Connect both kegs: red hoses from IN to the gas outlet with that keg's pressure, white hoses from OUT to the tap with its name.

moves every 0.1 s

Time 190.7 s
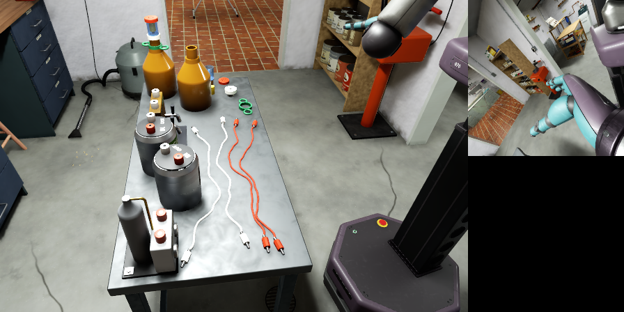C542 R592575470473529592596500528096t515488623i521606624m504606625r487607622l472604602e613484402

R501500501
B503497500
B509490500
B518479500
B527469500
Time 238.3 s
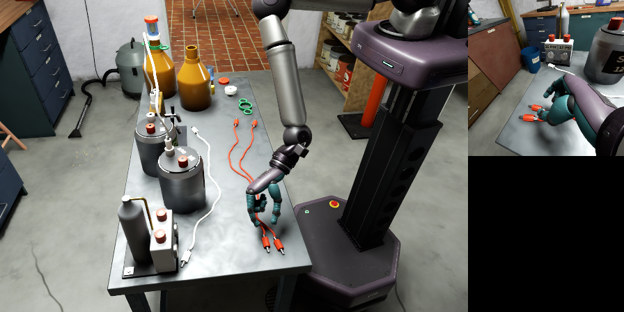C542 R522668375511575435401500484017t515525624i515569626m506544574r490540566l478539560e526562466

R501527490
R502524491t500504500i500494500
R502521492
R502518493i500494500e505519494
R501512496t500503501
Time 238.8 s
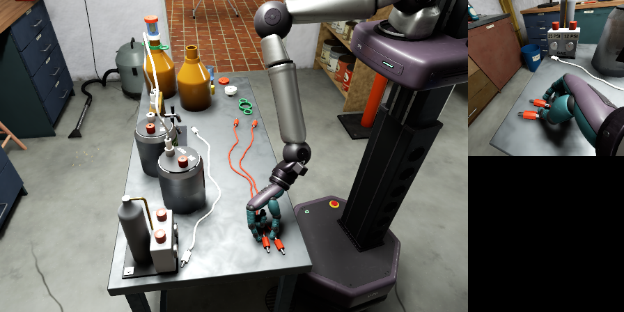C542 R522678371510575434401500484010t515529624i515563626m506544574r490540566l478539560e528571461

Rt500503501
Rt500503499i501496499r500500499
Rt500513496i503485496m500500498r500500498l501500498
Rt501525490i505473489m500500497r500500497
Rt502533485i506467483m500500497r500500497l501500497
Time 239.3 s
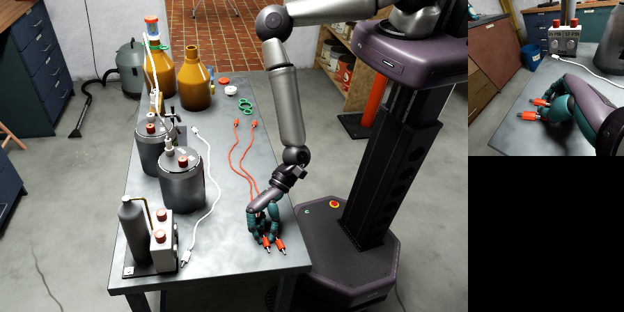C542 R522679370510575434401500484005t517531624i516559625m506544573r490540565l479539558e528573461

Rm500500497r500500497
Ri507468483m500500497r500500497l501500497
Rt503533485i507467483m500500497r500500497
Rm500500497r500500497l500500498
Rm500500497r500501497l500500498
Rt503534484i507466482m500500497l500501498
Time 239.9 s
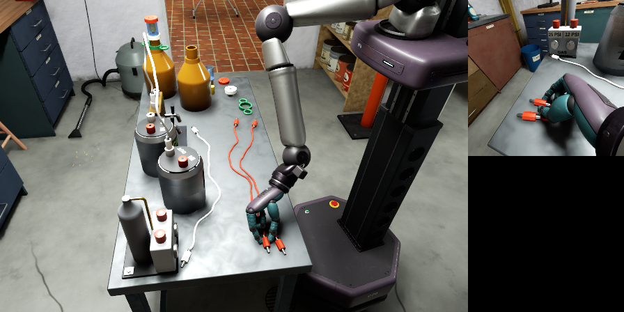C542 R522679370510575434401499484004t517532624i516558625m507544567r490540559l479539553e528573461

R503500501501499502500
R503497501501498506500m500500497r500501498l500501498
R502493501502497512500
R501489502502496518500
R500485502503496522500t501528489i505472487m500501498r499501499l500501499
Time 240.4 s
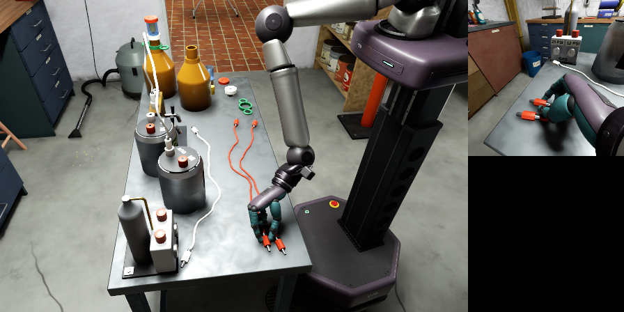C542 R522677371501577436403485480004t517532624i516558626m507544563r490541557l478541551e528573460

R498483503503496524500t501520494i504479492
R496481504504496524500t500517495i503482493r499501499l500501499
R494480506504497524500t501517495r500502499
R492478506505498524500t504518495
R490477508506499524500
